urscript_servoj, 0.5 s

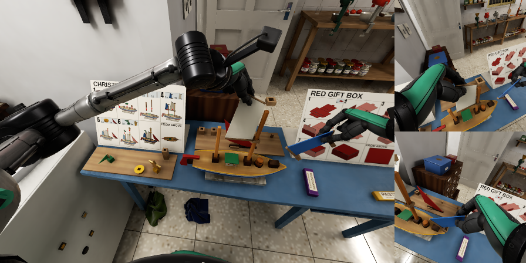R joints 10 36 10 115 58 -78 14, 476 -270 273, 5 41 -91, 99 10 10, 0, tips 15 39 124, 23 51 126, 5 53 125, -10 43 56, -22 42 51. L joints 65 35 -59 123 38 -77 87, 465 -33 377, 14 -51 -85, -99 -4 -14, 0, tips 17 -39 124, 24 -52 125, 8 -50 125, -10 -43 56, -22 -42 51. Torso joints 354. Base. Head 12 45. Camera 93 17 632, 67 15 -73, 21 -98 -1
servoj([0.1696, 0.6328, 0.1709, 2.0150, 1.0180, -1.3689, 0.2374]) # right
rq_move(255) # right
set_thumb([0.015, 0.039, 0.124]) # right
set_index([0.023, 0.051, 0.126]) # right
set_middle([0.005, 0.053, 0.125]) # right
set_ring([-0.010, 0.043, 0.056]) # right
set_little([-0.022, 0.042, 0.051]) # right
servoj([1.1357, 0.6084, -1.0375, 2.1503, 0.6651, -1.3524, 1.5174]) # left
rq_move(255) # left
set_thumb([0.017, -0.039, 0.124]) # left
set_index([0.024, -0.052, 0.125]) # left
set_middle([0.008, -0.050, 0.125]) # left
set_ring([-0.010, -0.043, 0.056]) # left
set_little([-0.022, -0.042, 0.051]) # left
set_torso([0.354])
set_base([0.000, 0.000, 0.0000])
set_head([0.2127, 0.7872])

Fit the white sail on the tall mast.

set_thumb([0.017, 0.057, 0.117]) # right
set_index([0.021, 0.040, 0.121]) # right
set_middle([0.006, 0.045, 0.122]) # right
set_little([-0.021, 0.041, 0.052]) # right
servoj([1.0958, 0.6181, -1.0588, 2.1504, 0.6205, -1.3182, 1.5224]) # left
rq_move(254) # left
set_thumb([0.017, -0.057, 0.117]) # left
set_index([0.022, -0.045, 0.123]) # left
set_middle([0.005, -0.039, 0.118]) # left
set_little([-0.021, -0.042, 0.051]) # left
set_base([0.000, 0.000, -0.0005])
